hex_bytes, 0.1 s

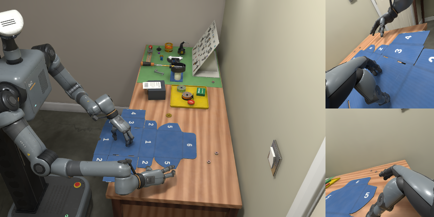R 15 1037 906, 23 51 83, 97 -14 -19, 96, tips 17 -13 122, 29 106 123, 6 107 125, -13 40 67. L -186 1074 1125, 0 100 -6, -88 3 48, 64, tips 17 -6 124, 27 -87 125, 6 -87 124, -13 -40 67. Base. Camera 1893, 2 61 80, 100 -3 0

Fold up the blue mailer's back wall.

7EE80381D8008008000008008008008008008008008008008008008008008008008657CC808549800800800800800800800800800800800800800800800
